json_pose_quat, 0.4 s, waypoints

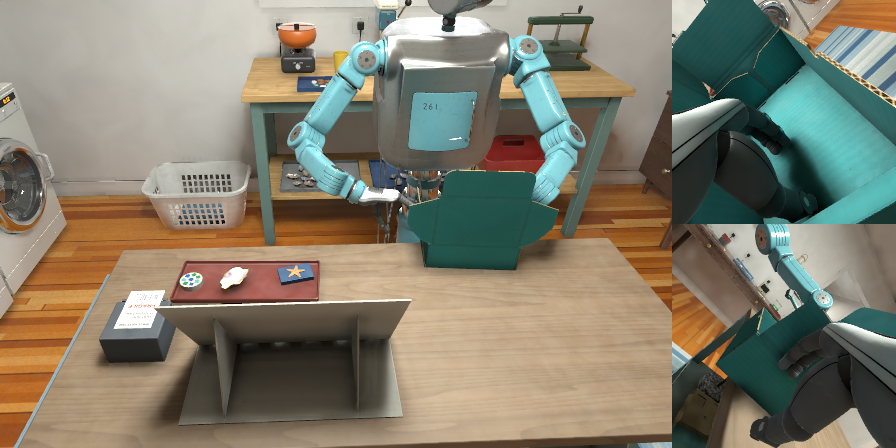R 459 -172 850, 22 46 -86, 12 86 49, 64, tips 15 7 125, 21 86 126, 4 86 125. L 522 47 797, 1 -1 -100, 3 100 -1, 61, tips 16 -8 124, 21 -84 125, 4 -84 125. Base. Camera 1522 -397 1592, -82 4 -57, 5 100 0
{"right": {"position": [0.459, -0.172, 0.850], "rotation": [0.095, 0.086, 0.961, 0.246], "gripper": 0.064, "thumb": [0.015, 0.007, 0.125], "index": [0.021, 0.086, 0.126], "middle": [0.004, 0.086, 0.125]}, "left": {"position": [0.522, 0.047, 0.797], "rotation": [0.003, 0.017, 1.000, -0.003], "gripper": 0.061, "thumb": [0.016, -0.008, 0.124], "index": [0.021, -0.084, 0.125], "middle": [0.004, -0.084, 0.125]}, "base": [0.000, 0.000, 0.000]}

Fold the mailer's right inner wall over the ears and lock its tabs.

{"right": {"position": [0.479, -0.168, 0.898], "rotation": [0.020, 0.070, 0.963, 0.261], "gripper": 0.065, "index": [0.021, 0.087, 0.126], "middle": [0.004, 0.088, 0.125]}, "left": {"position": [0.521, 0.050, 0.784], "rotation": [0.000, 0.017, 1.000, -0.001], "gripper": 0.059, "thumb": [0.013, -0.013, 0.124], "index": [0.022, -0.087, 0.125], "middle": [0.003, -0.086, 0.126]}}
